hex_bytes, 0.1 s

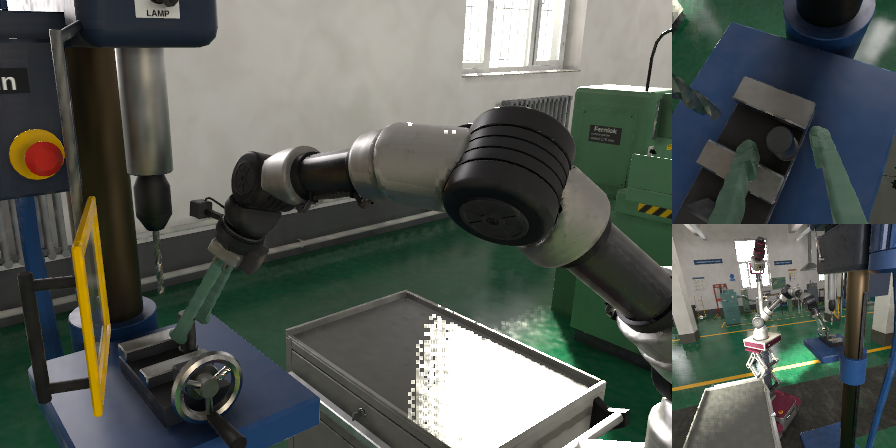R -214 407 817, -48 86 16, 30 0 95, 51. Camera 1612, 0 30 96, 100 0 0

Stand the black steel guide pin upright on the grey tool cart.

822801831800800800794
